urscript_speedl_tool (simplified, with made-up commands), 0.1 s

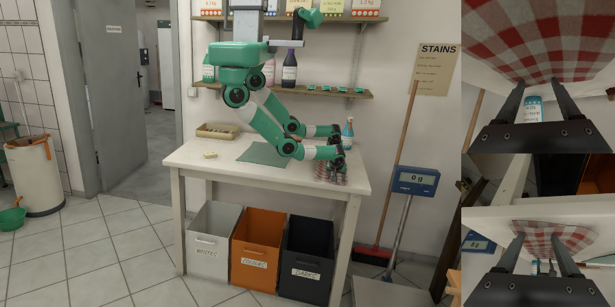R 538 648 1341, 29 76 57, -89 0 45, 55. L 635 648 1665, 31 76 57, -89 1 47, 56. Base. Camera 666, 1 37 93, 100 -2 0

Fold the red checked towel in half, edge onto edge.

right: speedl(in_tool([-0.037, 0.034, 0.019, 0.00, 0.00, 0.00]), a=5)
right: rq_move(80)
left: speedl(in_tool([-0.030, 0.019, 0.013, 0.00, 0.00, 0.00]), a=5)
left: rq_move(77)
set_base([0.000, 0.000, 0.00])
